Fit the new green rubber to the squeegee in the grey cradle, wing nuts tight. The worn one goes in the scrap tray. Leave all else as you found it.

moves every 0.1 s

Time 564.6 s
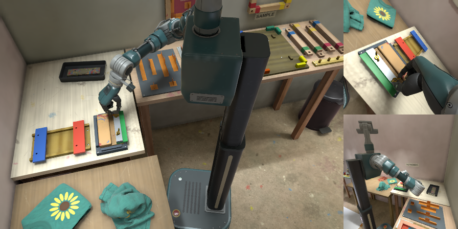C551 R435729448511599509421514440006t516532625i515562625m506544574r490540566l479539559e497681523

R502497498500443500500t499500500i500501500
R501497497500442500500i500501500
R502498497499441500500
R502499498499441500500
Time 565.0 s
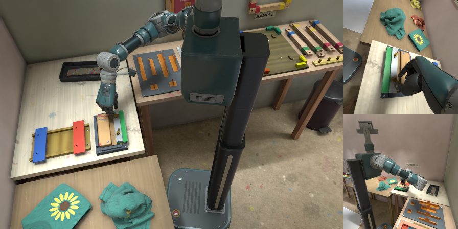C551 R435728448503599515479515403006t515532625i515562625m506544574r490540566l479539559e488673525

R502500499500441500500
R502500499500440500500
R502500498500440500500
R502500499500440500500
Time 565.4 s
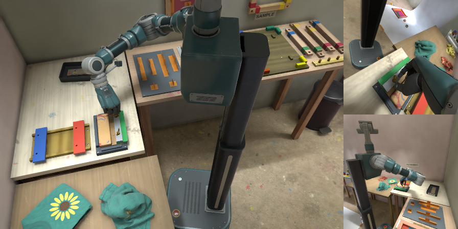C551 R435728447491599511565514426006t515532625i515562625m506544574r490540566l479539559e476671517

R502500500500440501500e469489476
R502500500500441500500
R501500500501441500500
R501500500501441500500e476486478
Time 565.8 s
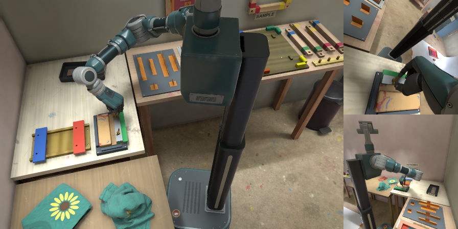C551 R435728447486599500599514498006t515532625i515562625m506544574r490540566l479539559e465667508

R501500500501440501500e474473482
R501503500500444501500e475467485
R501512500500457500500e482476486
R501519500500477500500e492493490
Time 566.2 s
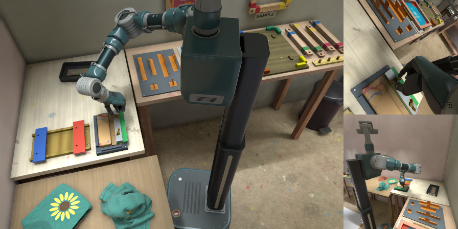C551 R435731448489599491577514562006t515532625i515562625m506544574r490540566l479539559e456656502

R501516499500505500500
R501507498500529500500
R501501498500547500500
R501500498500556500500
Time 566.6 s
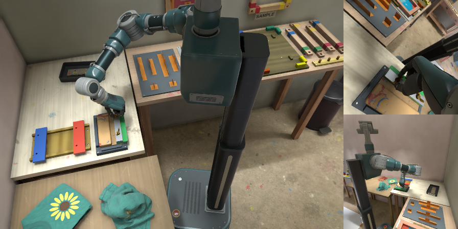C551 R435734447486599497596514523007t515531625i516562625m506544574r490540566l479539559e458660503

R501500498500559499500
R501499498500559499500
R501499498500559500500
R500499498500559501500
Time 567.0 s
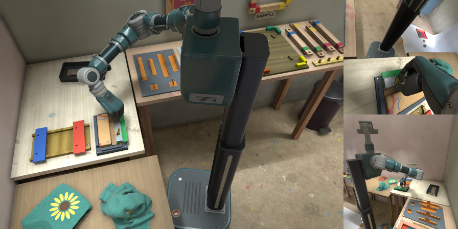C551 R435735447489599509582514445007t514531625i516562625m506544574r490540566l479539559e466664511

R500499499499560501500t502500500
R500499499499560500500e531502529
R500500499499559500500
R500500498500559500500t502500500
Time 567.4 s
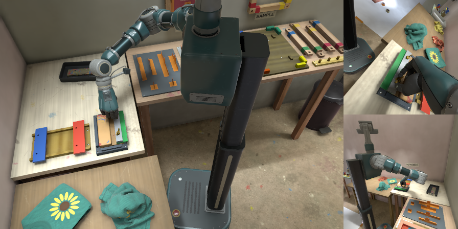C551 R435735448497599514525514404007t514531624i515563626m506544574r490540566l479539559e478666522

R500499498500559501500e534513516
R500499498500559501500t502500500e542532507
R500499500500558501500e543541498
R500500500500557501500i499499500
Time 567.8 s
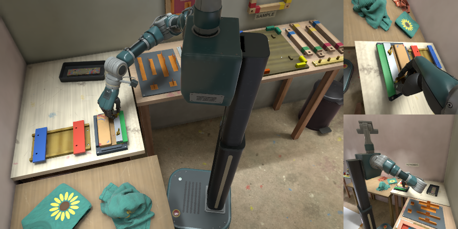C551 R435735448510599511439515422008t515531624i515563626m506544574r490540566l479539559e493676525

R500499500500558501500t502501500
R499499500500555501500
R499499500500537501500
Rt500501499i500498499
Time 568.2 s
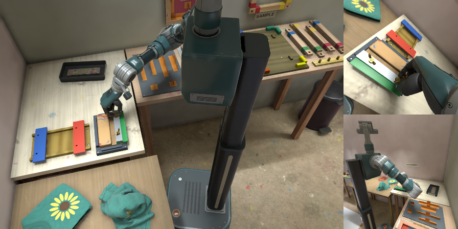C551 R435735447513599503405514473007t516531625i515563626m506544574r490540566l479539559e500687520

R500500500501503500500
hold
R501499499t499500500
R501497499500498500500
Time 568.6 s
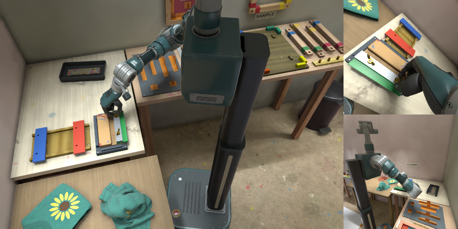C551 R435735447513599504405514473006t516532624i515562625m506544574r490540566l479539559e500687519

R501489499500492500500
R501481499500482500500
R501483498501465501500
R502491497500450501500i500501500
